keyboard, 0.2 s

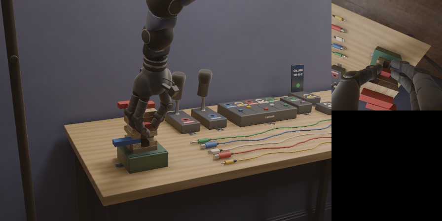R -45 392 1061, -10 97 23, -76 8 -65, 20, tips 0 -23 176, 15 20 178, -15 21 178. Base. Camera 532, 0 31 95, 100 0 0

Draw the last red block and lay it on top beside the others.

> s2 x1
